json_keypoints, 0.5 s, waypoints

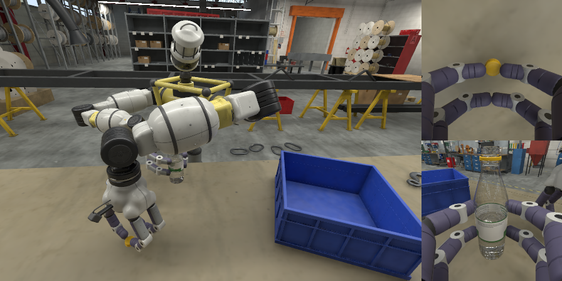R 580 344 189, 25 95 -18, 97 -26 0, 51, tips 29 -39 234, 29 38 234, -29 39 234, -29 -41 235. L 830 392 54, 1 0 -100, 2 -100 0, 22, tips 29 26 211, 29 -22 211, -29 -12 207, -29 12 207. Camera 1066 813 631, -76 -47 -45, -54 84 3
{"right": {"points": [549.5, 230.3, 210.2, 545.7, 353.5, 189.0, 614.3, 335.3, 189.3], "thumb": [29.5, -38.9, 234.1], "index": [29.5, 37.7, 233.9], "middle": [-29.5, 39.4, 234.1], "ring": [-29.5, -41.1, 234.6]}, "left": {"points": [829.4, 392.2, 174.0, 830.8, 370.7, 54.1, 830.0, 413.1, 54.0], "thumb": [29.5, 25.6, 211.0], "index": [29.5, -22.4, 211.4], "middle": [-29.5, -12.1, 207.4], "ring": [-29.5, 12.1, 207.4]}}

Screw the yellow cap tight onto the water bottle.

{"right": {"points": [549.1, 230.3, 210.3, 552.2, 351.7, 189.1, 606.9, 337.2, 189.3], "thumb": [29.5, -22.4, 228.9], "index": [29.5, 13.7, 226.9], "middle": [-29.5, 14.3, 227.0], "ring": [-29.5, -14.4, 226.2]}, "left": {"points": [804.7, 376.1, 244.0, 813.4, 364.5, 124.1, 796.8, 387.2, 124.0], "thumb": [29.5, 18.9, 207.7], "index": [29.5, -12.4, 206.9], "middle": [-29.5, -11.5, 207.3], "ring": [-29.5, 11.5, 207.3]}}
